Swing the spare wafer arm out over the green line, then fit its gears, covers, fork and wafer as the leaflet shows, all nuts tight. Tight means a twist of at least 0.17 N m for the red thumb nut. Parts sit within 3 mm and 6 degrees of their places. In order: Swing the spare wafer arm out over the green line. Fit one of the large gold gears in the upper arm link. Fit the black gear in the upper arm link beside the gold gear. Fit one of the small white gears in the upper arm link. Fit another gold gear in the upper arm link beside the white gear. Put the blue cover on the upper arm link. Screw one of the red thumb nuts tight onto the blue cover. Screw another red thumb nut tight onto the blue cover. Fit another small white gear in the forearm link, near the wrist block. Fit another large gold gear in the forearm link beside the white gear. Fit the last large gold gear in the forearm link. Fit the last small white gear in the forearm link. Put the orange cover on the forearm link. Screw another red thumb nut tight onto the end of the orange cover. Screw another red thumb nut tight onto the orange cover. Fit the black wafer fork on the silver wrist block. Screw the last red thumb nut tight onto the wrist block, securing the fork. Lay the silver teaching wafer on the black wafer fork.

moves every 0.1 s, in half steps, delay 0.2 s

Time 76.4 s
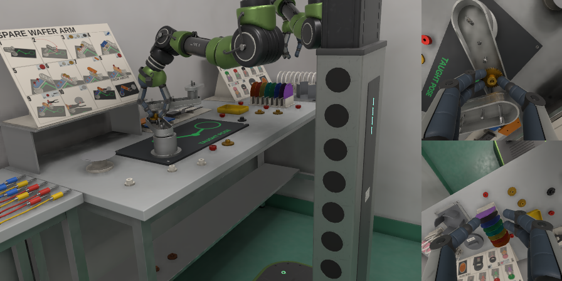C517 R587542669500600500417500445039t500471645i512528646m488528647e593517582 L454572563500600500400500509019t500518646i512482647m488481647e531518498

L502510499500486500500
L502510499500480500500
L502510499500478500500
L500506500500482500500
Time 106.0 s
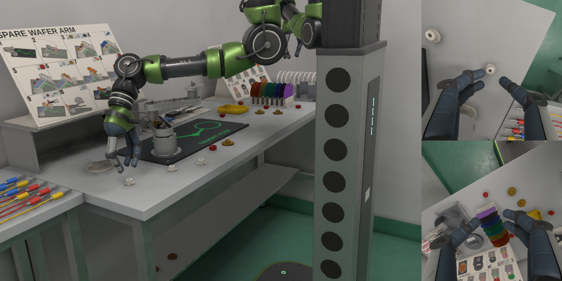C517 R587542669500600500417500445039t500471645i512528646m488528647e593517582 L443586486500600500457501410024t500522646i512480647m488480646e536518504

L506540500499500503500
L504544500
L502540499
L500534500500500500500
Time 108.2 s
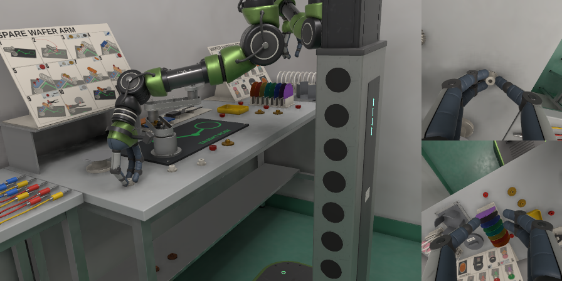C517 R587542669500600500417500445039t500471645i512528646m488528647e593517582 L444596486500600500457500410010t500513645i512486647m488486647e535518504

L515420561502522499500i500506498m500504498
L522420592504534499500i500505498m500503499
L526422614504542499500t500494498m500504499
L531426625503546497500
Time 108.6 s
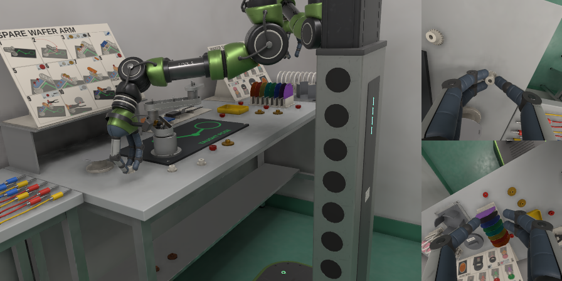C517 R586542669500600500417500445039t500471645i512528646m488528647e593517582 L445586492500600500451500413009t500513645i512486647m488486646e540517503

L531430632505548496500
L532436633505548496500i500506498
L532440635505550496500
L532442635505550496500
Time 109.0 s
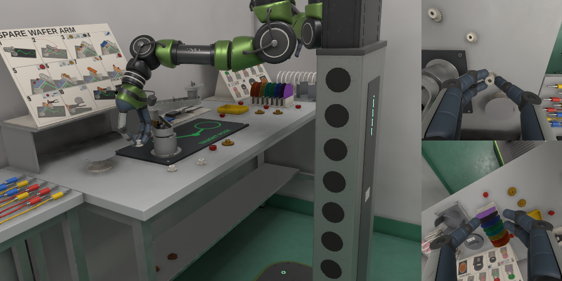C517 R587542669500600500417500445039t500471645i512528646m488528647e593517582 L449574512502600501431502427009t500512645i512486647m488486647e543516498

L534452633505550496500
L535464626505546496500
L532484607503540497500
L528504586503532497500
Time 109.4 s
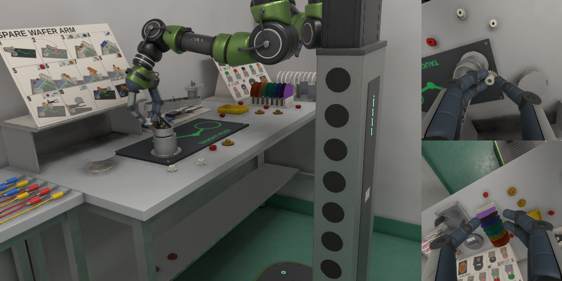C517 R587542669500600500417500445039t500471645i512528646m488528647e593517582 L454565533504600502414504449009t500512645i512486647m488486647e540517495

L520520559503522497500
L513526534
L508524516501506497500
L504516505
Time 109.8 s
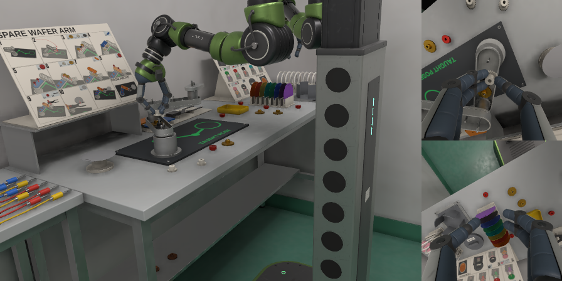C517 R587542669500600500417500445039t500471645i512528646m488528647e593517582 L458566546506600502407506464009t500512645i512486647m488486647e536517495

L503510501
hold
hold
hold
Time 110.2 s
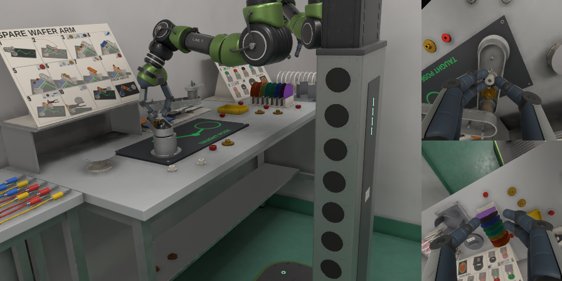C517 R587542669500600500417500445039t500471645i512528646m488528647e593517582 L459569547507600502406507465009t500512645i512486647m488486647e536517495

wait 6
L502500499
L504504499500502500500
L504508499
L504512499
L502514499
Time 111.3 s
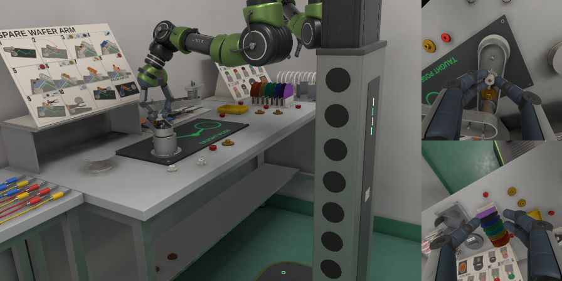C517 R587542669500600500417500445039t500471645i512528646m488528647e593517582 L459569547507600502406507466009t500512645i512486647m488486647e536517495

L502514499
L502514499
L502512499
L501512497501496502500
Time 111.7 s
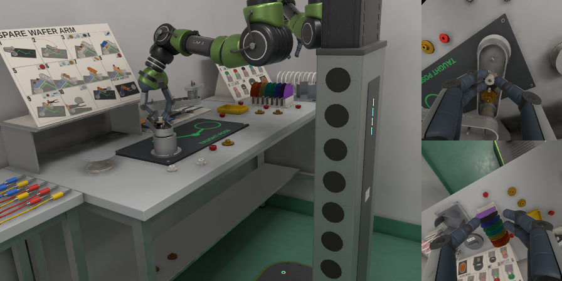C517 R587542669500600500417500445039t500471645i512528646m488528647e593517582 L459572548507600502406507466009t500512645i512486647m488486647e536517495

L501512497503488501500
L501512497502482499500
L501512497500478500500
L501512497500478500500
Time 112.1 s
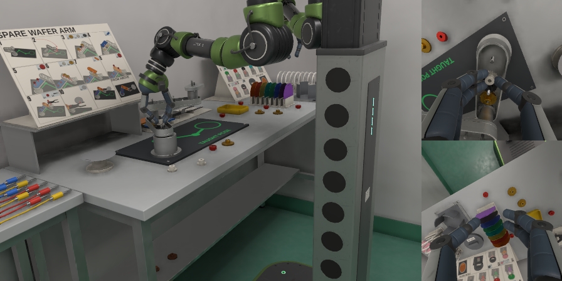C517 R587542669500600500417500445039t500471645i512528646m488528647e593517582 L459574547506600503408507462009t500512645i512486647m488486647e536517495

L502512499500480500500
L502510499500486500500
hold
L502502499500496500500
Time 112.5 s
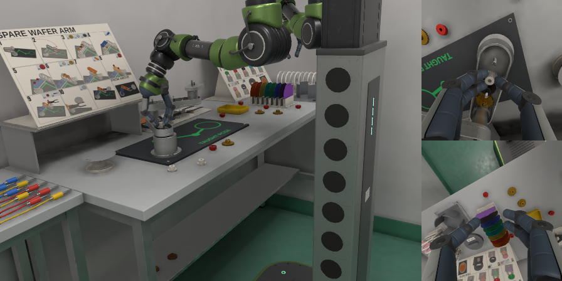C517 R587542669500600500417500445039t500471645i512528646m488528647e593517582 L459576547506600504413507452009t500512645i512486647m488486647e535517496

hold
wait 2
Lt500497499i500503499m500502499
Lt500501500i500501500m500501500
Lt500502500i500498500m500498500
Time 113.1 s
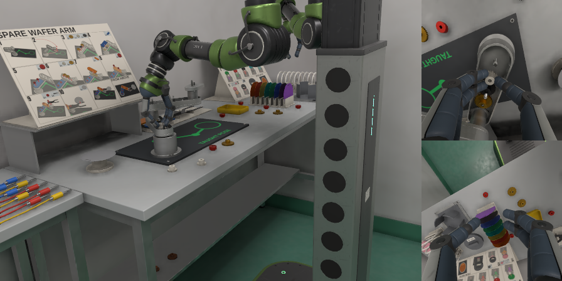C517 R587542669500600500417500445039t500471645i512528646m488528647e593517582 L459576547506600504413507450009t500512645i512486647m488486647e535517496

Lt500503500i500497500m500497500
Lt500504500i500495500m500495500
L499500498i500497500m500498500
Lt500504501m500499500
